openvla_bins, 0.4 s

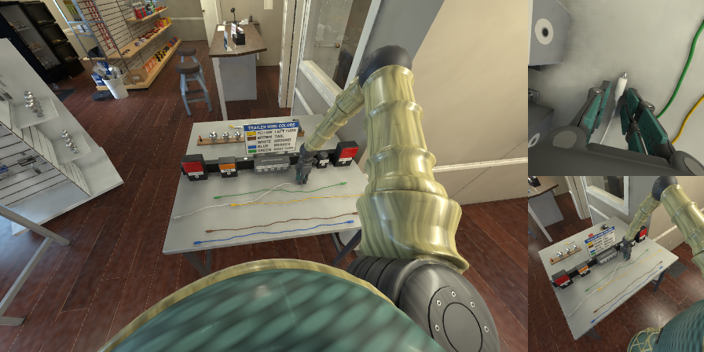R 227 23 1097, 0 67 74, 20 72 -66, 28. Base. Camera 843, 0 -68 -74

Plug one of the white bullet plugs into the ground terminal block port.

128 128 128 128 128 128 0 128 128 128
